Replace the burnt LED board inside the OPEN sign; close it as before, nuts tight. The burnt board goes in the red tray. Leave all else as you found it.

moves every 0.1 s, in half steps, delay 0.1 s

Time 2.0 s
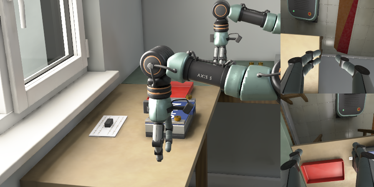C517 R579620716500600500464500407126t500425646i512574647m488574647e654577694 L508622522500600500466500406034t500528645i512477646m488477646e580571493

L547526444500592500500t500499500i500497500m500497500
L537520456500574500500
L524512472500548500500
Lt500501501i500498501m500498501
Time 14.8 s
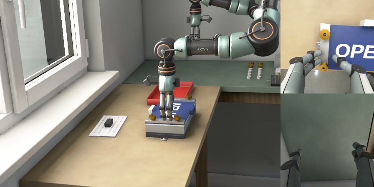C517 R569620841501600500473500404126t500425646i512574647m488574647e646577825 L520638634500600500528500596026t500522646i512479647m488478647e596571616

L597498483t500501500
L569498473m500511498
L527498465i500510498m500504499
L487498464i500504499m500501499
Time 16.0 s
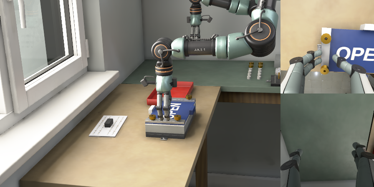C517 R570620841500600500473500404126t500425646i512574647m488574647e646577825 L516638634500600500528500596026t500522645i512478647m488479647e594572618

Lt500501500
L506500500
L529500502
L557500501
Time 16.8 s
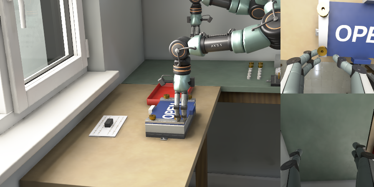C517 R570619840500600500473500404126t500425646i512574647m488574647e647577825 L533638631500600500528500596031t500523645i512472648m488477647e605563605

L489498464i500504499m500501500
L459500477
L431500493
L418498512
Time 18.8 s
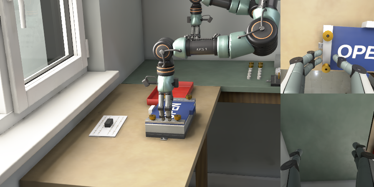C517 R570620841500600500473500404126t500425646i512574647m488574647e646577825 L517638634500600501528499596026t500522645i512479647m488479647e595570616

L585496493t500501500
L596498487
L566498474m500509498
L520498467i500510498m500503499
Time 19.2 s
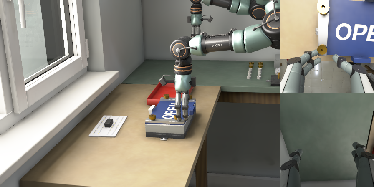C517 R570619840500600500473500404126t500425646i512574647m488574647e647577825 L534638631500600500528500596030t500522645i512474648m488477647e605562605

L468498483i500503499
L438500508m500499500
L453500513
L485498507
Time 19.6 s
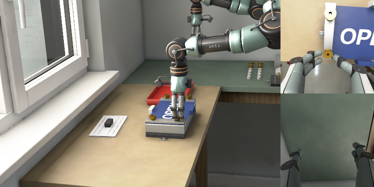C517 R570619840500600500473500404126t500425646i512574647m488574647e646577825 L526638629500600501527499596026t500523645i512479646m488479646e603563606

hold
hold
hold
hold
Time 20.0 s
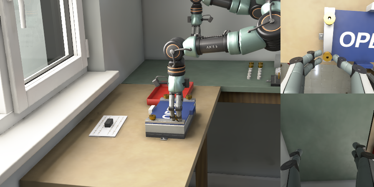C517 R570619840500600500473500404126t500425646i512574647m488574647e647577825 L526638629500600500528500596027t500523645i512479646m488479647e601565608

L498500499
hold
L500498500
hold
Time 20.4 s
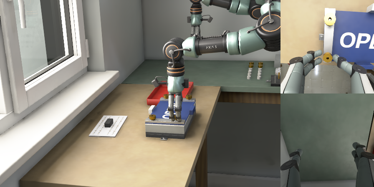C517 R570619840500600500473500404126t500425646i512574647m488574647e646577825 L526638629500600500528500596027t500523645i512479646m488479647e601565608

hold
hold
L504500501t500496500i500504500m500505500
L504500501500498500500
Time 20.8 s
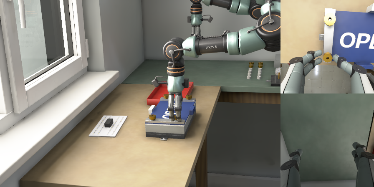C517 R570619840500600500473500404126t500425646i512574647m488574647e646577825 L526638629500600500528500596027t500523645i512479646m488479647e601565608

L502500501500496500500t500496500m500505500
L503498499500490500500t500501500i500504500m500505500
L503498499500456500500i500504500m500505500
L503498499500418500500i500504500m500505500
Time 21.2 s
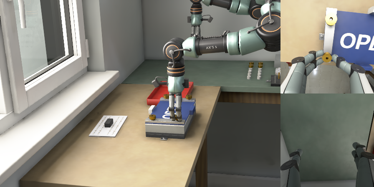C517 R570619840500600500473500404126t500425646i512574647m488574647e646577825 L526638630500600500520500598020t500521645i512483646m488484647e601565608

L502498501500398500500i500504500m500500499
L502496501500402500500i500505500m500499500
L502490501500440500500t500495499i500502499m500504499
L501482503500486500500t500490497i500506497m500509497
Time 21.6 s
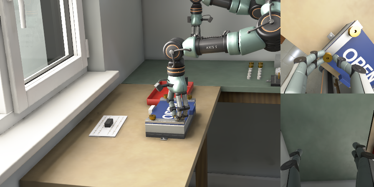C517 R570619840500600500473500404126t500425646i512574647m488574647e646577825 L526638629500600500454500589019t500522645i512486647m488485647e601565608

L503478510500540500500t500489496i500507496m500511496
L505482516500584500500t500492497i500506497m500508497
L506490525500602500500t500492497i500505498
L505496534500602500500t500491497i500506498m500509497
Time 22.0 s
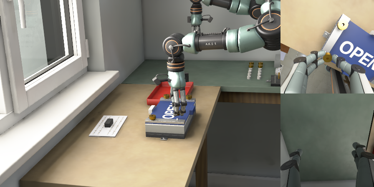C517 R570619840500600500473500404126t500425646i512574647m488574647e646577825 L526634632500600500490500600016t500520645i512488646m488486646e601564607

L505498540500606500500t500489497i500507498m500510497
L505498542500606500500t500488496i500508497m500511496
L505498542499606502500
L506498542500604500500
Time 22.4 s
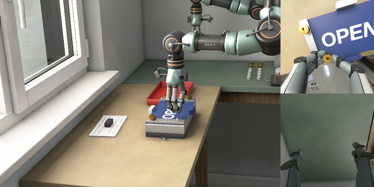C517 R570619840500600500473500404126t500425646i512574647m488574647e646577825 L527634641500600500564500577015t500519645i512488646m488486647e601570613

L506496538500602500500
L505498535502606501500
L505508529500606500500
L504518520500598500500
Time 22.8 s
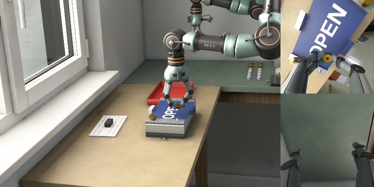C517 R570619840500600500473500404126t500425646i512574647m488574647e646577825 L528634649500600500600500510015t500519645i512488646m488486647e602575620

L502524511500562500500
L503526503500522500500
L503520499t500490496i500506498m500510496
L501510498t500492497i500504499m500509497
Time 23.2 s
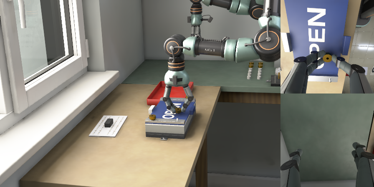C517 R570619841500600500473500404126t500425646i512574647m488574647e646577825 L528640651501600500596499472015t500519645i512488646m488486647e603579626

L502504501
hold
Li500506498
Lt500490497i500507498m500510496
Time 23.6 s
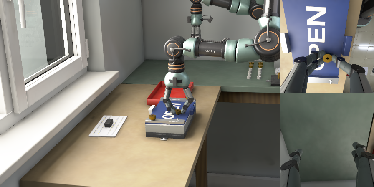C517 R570619841500600500473500404126t500425646i512574647m488574647e646577825 L528641651500600500596500472015t500519645i512487646m488486647e603580626

Lt500492497i500505498m500508497
L503500499500502500500t500497499i500501499m500503499
Lt500501500i500499500m500499500
L503500499500502500500t500502500i500497500m500498500
L503496499t500504500i500497500m500497500
L503480499t500504500i500496500m500496500
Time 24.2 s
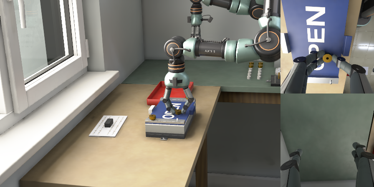C517 R570619841500600500473500404126t500425646i512574647m488574647e646577825 L528641651500600500596500471018t500521645i512486646m488485647e603580626

L499462497501504503500t500507500i500491500m500490500
L488462492501538503500t500503500m500492500
L476472483500576500500t500501500
L462484474498596499500
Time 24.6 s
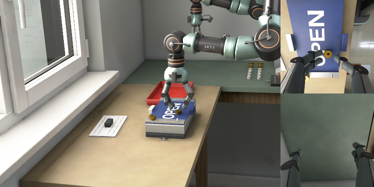C517 R570619840500600500473500404126t500425646i512574647m488574647e646577825 L527635650500600500592501460032t500527645i512479646m488477647e602577623

L454494469500596500500
L449498465500596500500
L449498463500594500500
L449498463499598502500
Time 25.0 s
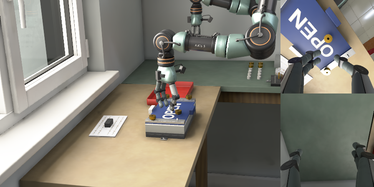C517 R570619840500600500473500404126t500425646i512574647m488574647e646577825 L516634643501600500534500406033t500526645i512476646m488475647e591575623

L454498467499596502500
L460502474499598502500
L470506481499598502500
L485512488499598502500
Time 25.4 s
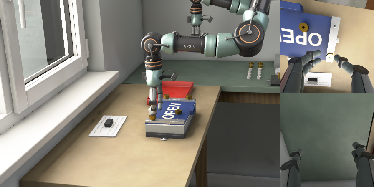C517 R570619840500600500473500404126t500425646i512574647m488574647e646577825 L506634637500600501471501404033t500526645i512476646m488475647e585573625

L495518496499594502500
L503518499499562502500
L504512499
hold
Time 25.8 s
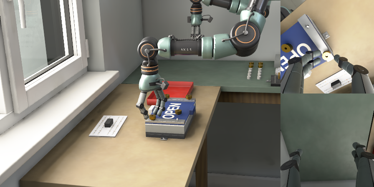C517 R570619840500600500473500404126t500425646i512574647m488574647e647577825 L504638636500600500420500440033t500526645i512476646m488475647e583574627

L502500501
hold
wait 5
L504498499
hold
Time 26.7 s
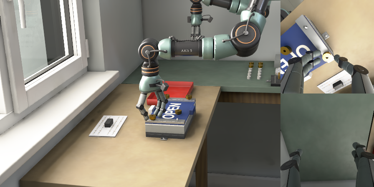C517 R570619840500600500473500404126t500425646i512574647m488574647e646577825 L504638636500600500419500441033t500526645i512476646m488475647e583574628

hold
hold
Lt500496500i500505500m500506500
L500498500498498499500
Lt500496500
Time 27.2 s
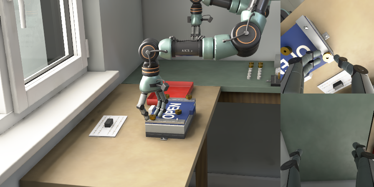C517 R570619840500600500473500404126t500425646i512574647m488574647e646577825 L504638636500600500420500441030t500524645i512477646m488477647e584574627

L502498501500496500500t500496500i500505500m500506499
Lt500496500i500505500m500506499
L503498499500490500500t500496500m500505500
L503498499500452500500t500501500i500505500m500504500
